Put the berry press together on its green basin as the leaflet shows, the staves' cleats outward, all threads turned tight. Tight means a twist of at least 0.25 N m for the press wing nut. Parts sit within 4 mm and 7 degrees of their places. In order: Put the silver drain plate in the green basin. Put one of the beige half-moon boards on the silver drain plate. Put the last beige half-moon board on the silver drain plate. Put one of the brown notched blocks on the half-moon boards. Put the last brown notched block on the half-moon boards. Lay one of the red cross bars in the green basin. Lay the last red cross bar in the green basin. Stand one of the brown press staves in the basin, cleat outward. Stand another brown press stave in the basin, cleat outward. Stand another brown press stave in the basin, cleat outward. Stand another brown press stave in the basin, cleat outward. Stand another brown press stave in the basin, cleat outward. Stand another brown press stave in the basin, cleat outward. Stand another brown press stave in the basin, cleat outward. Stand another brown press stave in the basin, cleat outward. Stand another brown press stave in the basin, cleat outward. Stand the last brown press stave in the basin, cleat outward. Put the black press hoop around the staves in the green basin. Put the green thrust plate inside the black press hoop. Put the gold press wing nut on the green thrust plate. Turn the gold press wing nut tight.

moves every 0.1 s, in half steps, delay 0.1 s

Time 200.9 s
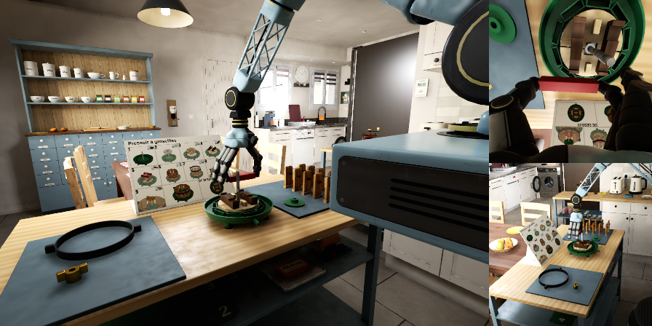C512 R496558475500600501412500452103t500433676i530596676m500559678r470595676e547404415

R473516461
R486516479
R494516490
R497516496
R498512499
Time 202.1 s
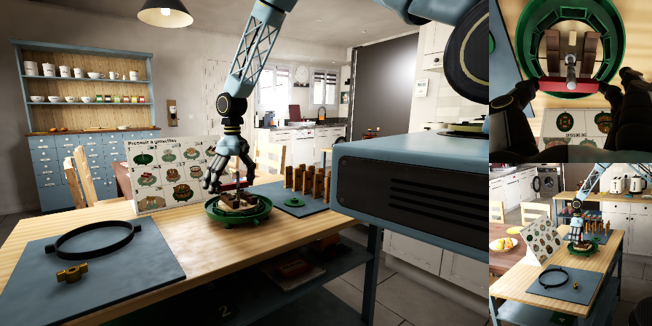C512 R491563467499600500411499454103t500433676i530596676m500559678r470595676e541405413

R499506497
R499508497
R501510498
R500508500
R500504500
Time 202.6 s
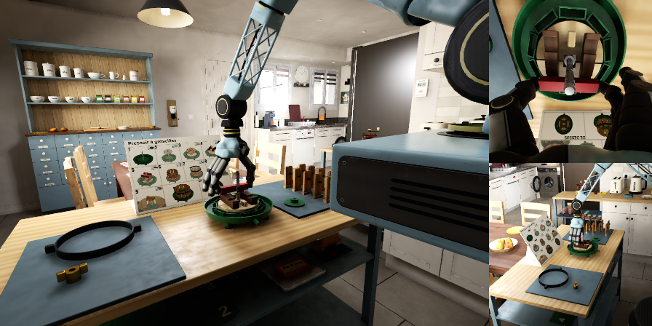C512 R490565466499600500412499453103t500433676i530596676m500559678r470595676e540406413

R500504500
R500506500
R500506500
R500508500
R500508500
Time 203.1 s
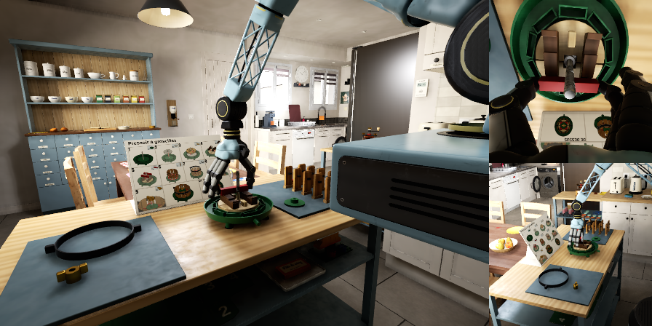C512 R490567466499600500412499453103t500433676i530596676m500559678r470595676e540407414

R500508500
R500506500
hold
hold
Rt500520500m500471497
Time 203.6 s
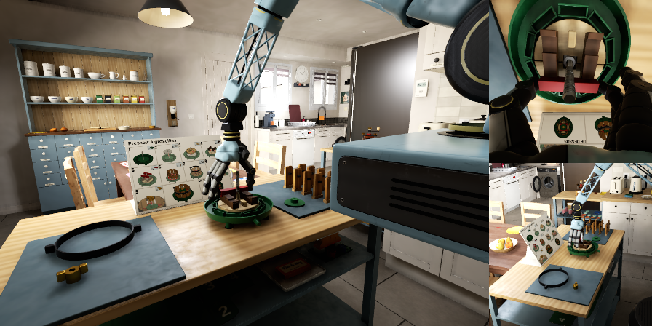C512 R490568466499600500412500453103t500433676i530596676m500559678r470595676e539408414

R500502500t500499500m500500501
hold
Rm500501500
Rt500500501
Rt500499501
Rt500495501i500502499m500504500r500502499
R502496501t500489500i500515492m500512500r500515492
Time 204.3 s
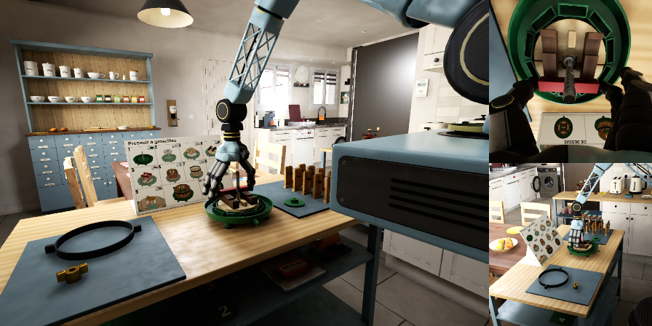C512 R490568466499600500412499453109t500429676i530596676m500562678r470595676e539408414

R502482501t500488500i500517490m500515500r500520488
R504464502t500492500i500516490m500510500r500520488
R510446510t500498500i500513490r500516489e518470483
R521436525498504499500i500513490r500510492e525468482
R542444549498532499500t500502500r500505495
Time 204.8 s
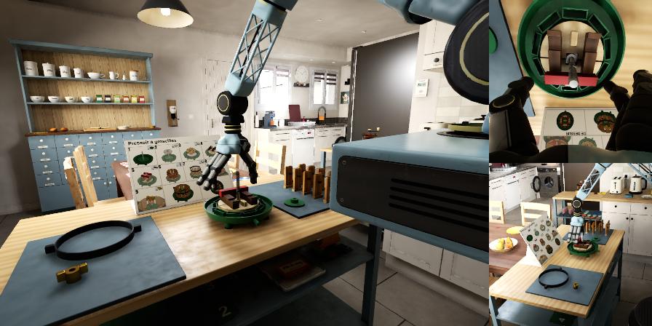C512 R492560468499600500412499453134t500418676i530616664m500575678r470621661e542404412

R560460570498564499500t500503500i500506495r500503497
R573480584500588500500r500503497
R576492588500596500500t500503500r500503497
R578500587501598498500r500503497
R580502588501598498500r500503497
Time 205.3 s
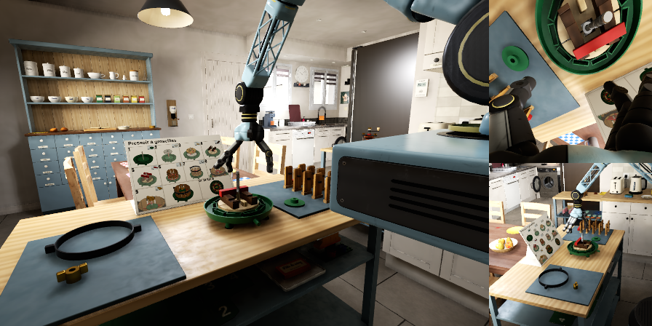C512 R508553486499600499401499516130t500422676i530624657m500575678r470619662e547402413

R578502587501598498500r500503497
R579500590500598500500r500506494
R577500589500596500500
R579500590501596498500
R578500587501598498500
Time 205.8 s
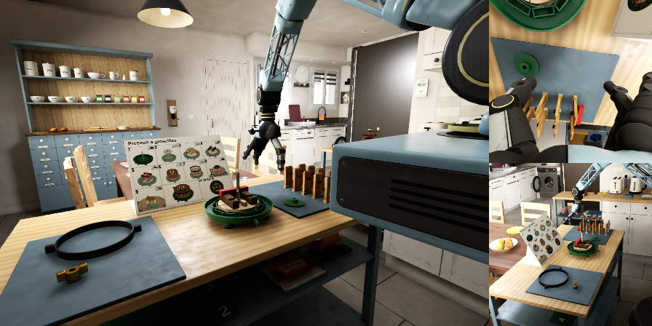C512 R528553509499600499449500586129t500423676i530625657m500575678r470619662e547410420

R576500588501598498500
R578500589501598498500r500506495
R577500589503598499500
R578500587503598499500r500503497
R578504587502596501500r500503498
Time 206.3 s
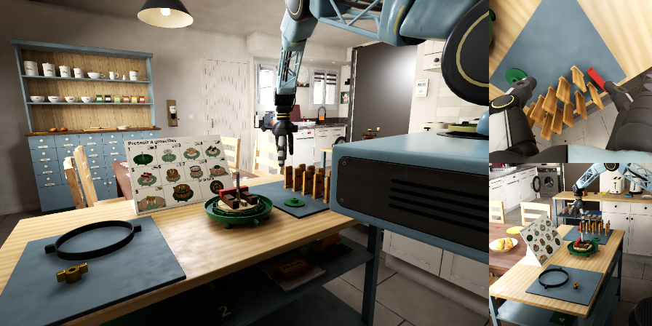C512 R548553531500600500534500594129t500423676i530625657m500575678r470623658e547424430

R573522584500592500500
R566542576500580500500
R548564555503550499500
R530572534
R514560516503502499500
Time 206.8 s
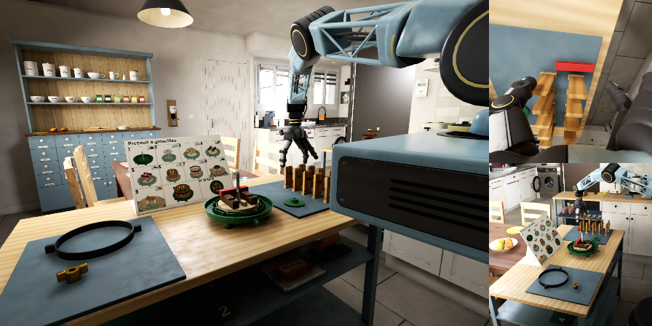C512 R565563549500600499584501555129t500423676i530625657m500575678r470624658e554446443

R507540508e502532510
R504524505e497520505
R502520501
R502518501
R502516501
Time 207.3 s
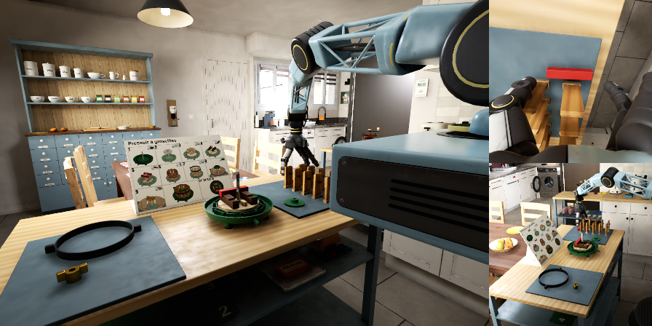C512 R566572551500600500584500555129t500423676i530625657m500575678r470624658e556455446

R500510500
hold
hold
R500500500
hold
hold
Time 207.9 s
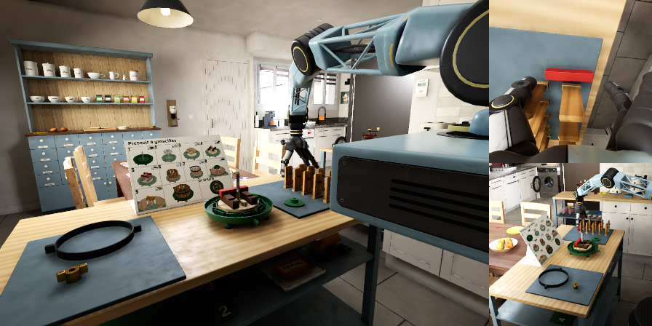C512 R566573551500600500584500555129t500423676i530625657m500575678r470624658e556457446

hold
R496516498t500501499m500498500
R494532499t500504499m500495500
R496542500
R496536503t500504500m500495500
R499528502m500495500
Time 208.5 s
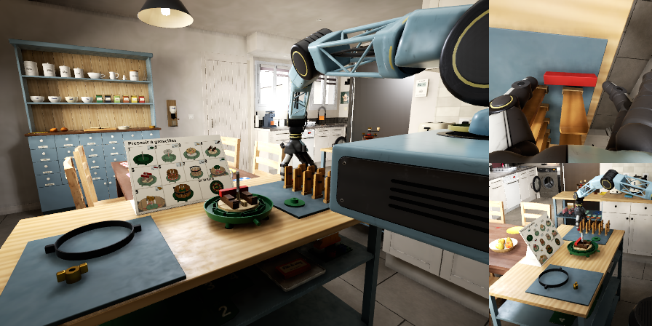C512 R565579551500600500584500555122t500426676i530625657m500572678r470624658e556460447

R498520499t500502500m500495500
R500510500t500503500m500495500
Rt500503500m500495500
Rt500504500m500495500
Rt500504500m500495500
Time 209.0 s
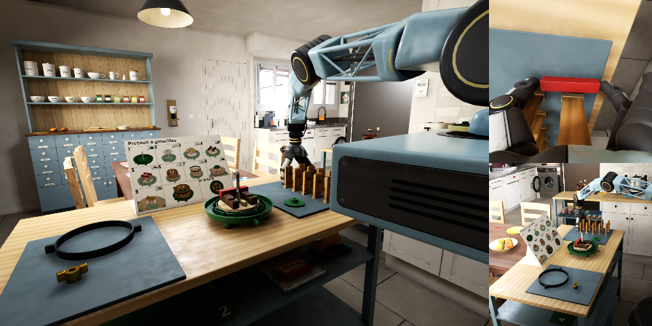C512 R565583551500600500584500555112t500430676i530625657m500565678r470624658e556464447

Rt500504500m500495500
Rt500504501i500499501m500491501
Rt500518501i500494505m500471498r500497502
Rt500532499i500493506m500452492r500494505
R498490499t500537498i500492506m500447489r500491507
R500480500t500539496i500492506m500445487r500493505
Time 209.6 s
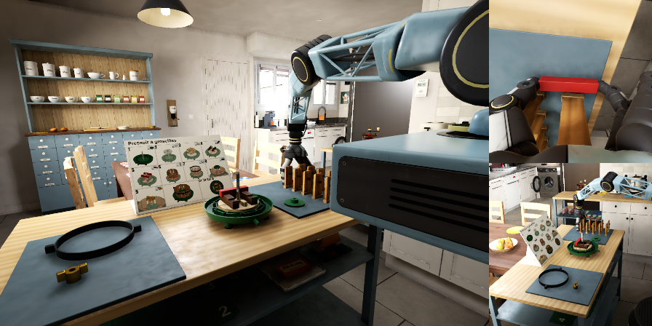C512 R565583551500600500584500555104t500433676i530620661m500559678r470619662e556463447

R500470500i500492506r500495504
R501468498i500492505r500498501
R500454500i500492505
R500434500i500492505r500501499
R500402500500502500500i500492505
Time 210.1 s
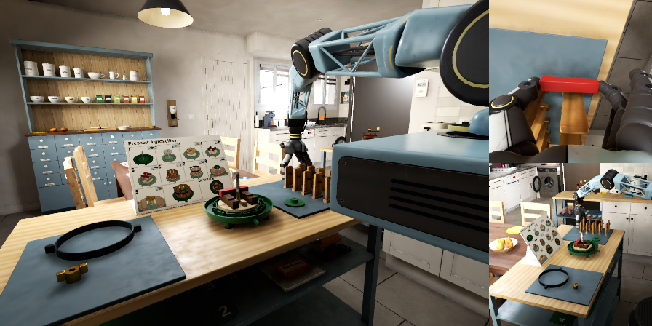C512 R565576551500600500584500555103t500434676i530608669m500560678r470605672e556458446

R499382497i500492505
R492368489500502500500
R483370473e479412462
R465388443498502499500e459400444
R445416416498504499500e446396431
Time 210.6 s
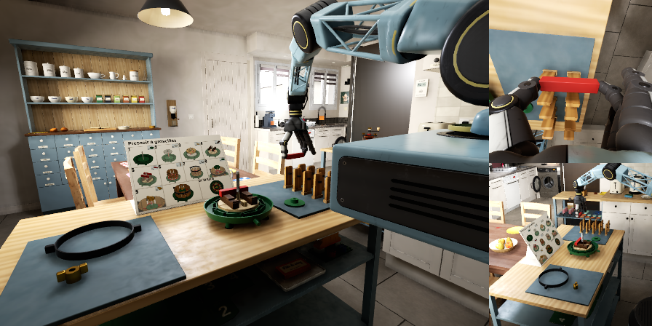C512 R564547549500600501584500554103t500434676i530599675m500560678r470604673e554439440

R431452395e438400420
R425478385e438412417
R421496381498502499500
R421500379
R421500379498502499500
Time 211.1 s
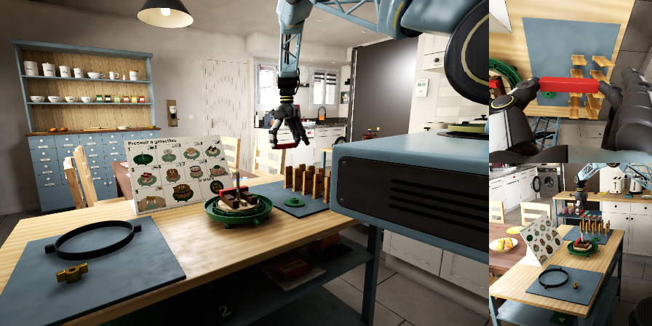C512 R547535524500600501586500552103t500434676i530598675m500560678r470604673e539414420

R423498380498502499500
R422500382
R422500382498502499500
R422500382497504501500
R422500382
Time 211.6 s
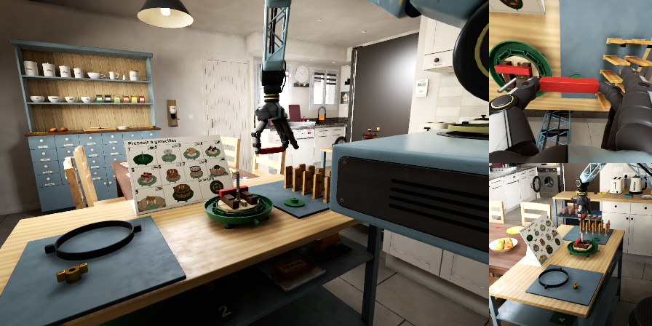C512 R527535494500600501587499550103t500434676i530598675m500560678r470604673e529399398

R424500383498502499500e469468418
R424502383498502499500e467472417
R423508385498502499500
R430524393498502499500
R447562420498502499500
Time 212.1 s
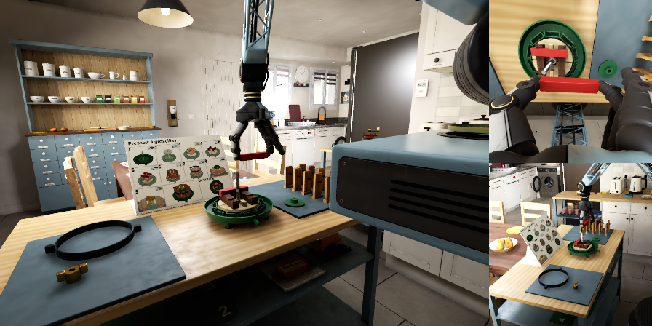C512 R507536464500600501588499548103t500434676i530598675m500560678r470604673e522390377

R469594452
R487598482
R498580495499502502500
R501552498
R502532501
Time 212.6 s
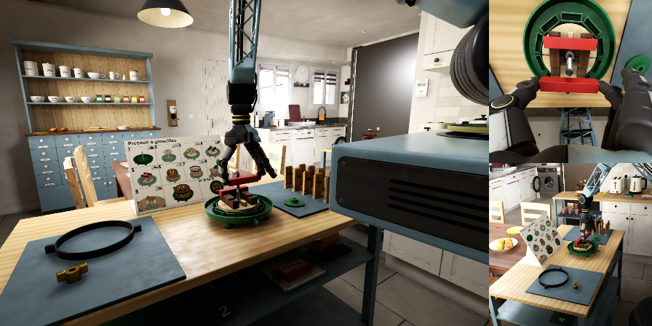C512 R499555452501600500588499547103t500434676i530598675m500560678r470604673e513398378

R501520503
R500516500
R500516500
R500516500
R500510500
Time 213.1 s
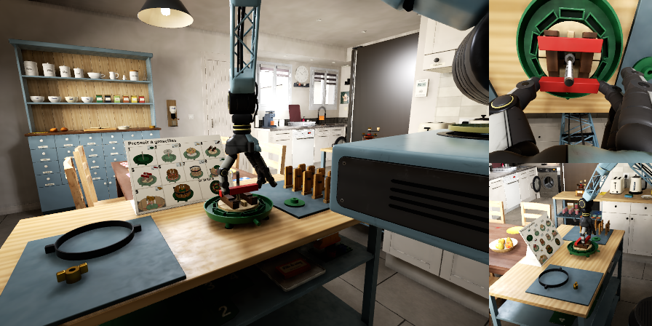C512 R499562452500600500589500546103t500434676i530598675m500560678r470604673e512401382

R501504498
hold
hold
hold
R499504502499498497500
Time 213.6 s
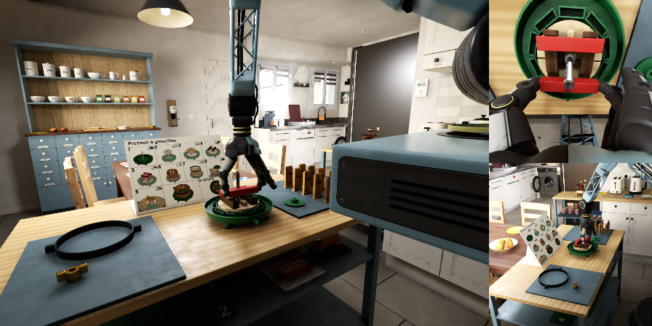C512 R500563452500600500589500546103t500434676i530598675m500560678r470604673e512402383

R497510501
R496514500498498499500
R497512501
R502508501
R500504500
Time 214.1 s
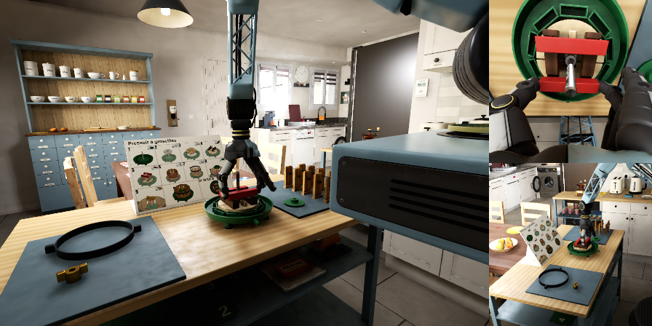C512 R499566452501600499588499547103t500434676i530598675m500560678r470604673e510404384

R500504500
R500506500
R500508500
R500510500
R501514498
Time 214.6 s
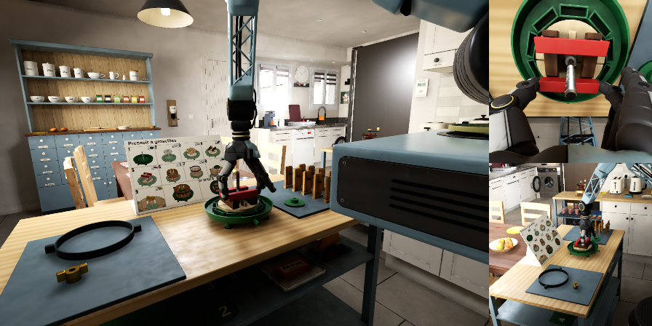C512 R499567452501600499588500547103t500434676i530598675m500560678r470604673e510404384

R501516498
hold
hold
hold
Rt500527499m500459494r500503498
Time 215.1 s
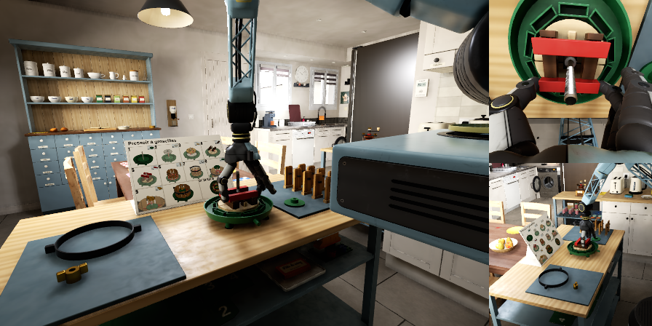C512 R499568452501600499588499547103t500434676i530598675m500560678r470604673e510405385

R500502500t500508500m500488500r500501499
Rt500499500m500500501r500501500
Rm500501500
hold
Rt500500501r500501499
Rt500496501i500503498m500503500r500502499
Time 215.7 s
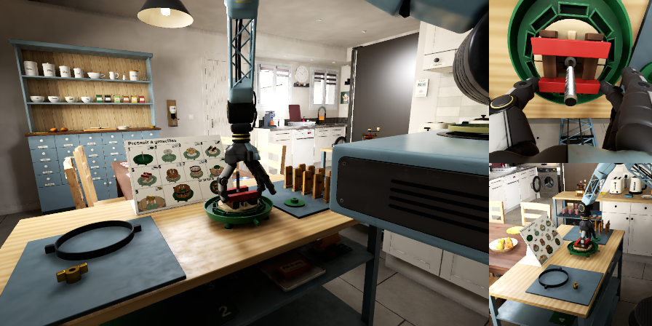C512 R499569452501600499588499547108t500432675i530598675m500563678r470603673e509406385

R500496500t500490500i500512493m500510500r500510494
R500480500t500486500i500516490m500515500r500514491
R501464498t500491500i500516489m500510500r500513490
R501454498t500496500i500514490m500504500r500507495
R500456500t500501500i500511491r500509493
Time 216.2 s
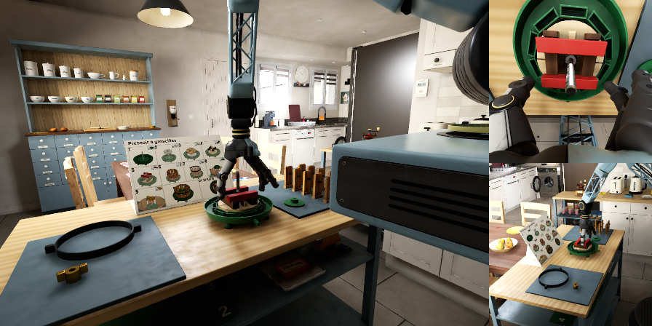C512 R499564452501600499588500547134t500419676i530615665m500576678r470617664e511403383

R500472500t500503500i500507494
R500490500i500503497r500505495
Rt500502500i500503497
Ri500503497
R504498502i500504496m500498500
